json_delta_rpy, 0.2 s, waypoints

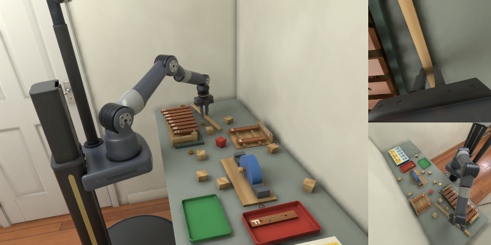R 612 312 24, -1 0 -100, 100 -2 -1, 21. Base. Camera -17 -1040 737, 30 84 -45, 92 -38 -9

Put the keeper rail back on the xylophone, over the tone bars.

{"arm": {"position": {"x": -1.8, "y": 0.0, "z": 23.9}, "rotation": {"roll": 0.0, "pitch": 0.0, "yaw": -0.3}, "grip": 0.11}, "base": {"forward": -0.1, "left": 0.1, "turn_left": 0.0}}
